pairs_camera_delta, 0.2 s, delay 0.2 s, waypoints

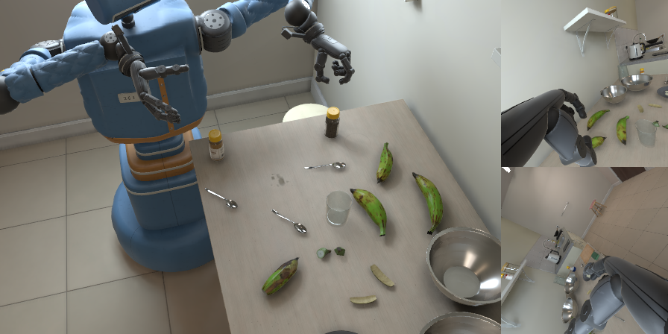R -170 -179 1226, 98 14 -13, -17 95 -26, 96, tips 17 -13 122, 29 106 124, 6 107 125, -18 107 121. L 235 -231 1437, 12 92 37, -87 -8 49, 18, tips 17 -22 108, 26 -69 109, 6 -44 75, -13 -40 67. Camera 1236, -4 -65 -76

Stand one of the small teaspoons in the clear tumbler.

R: position x=+0 y=+0 z=+0 rotation rx=-0.1 ry=+0.1 rz=-0.1 | L: position x=-15 y=+65 z=+43 rotation rx=+9.9 ry=+10.3 rz=+9.1 grip=-5 thumb thumb_x=+0 thumb_y=-3 thumb_z=+0 index index_x=+0 index_y=+3 index_z=+0 middle middle_x=+0 middle_y=+0 middle_z=+0 ring ring_x=+0 ring_y=+0 ring_z=+0
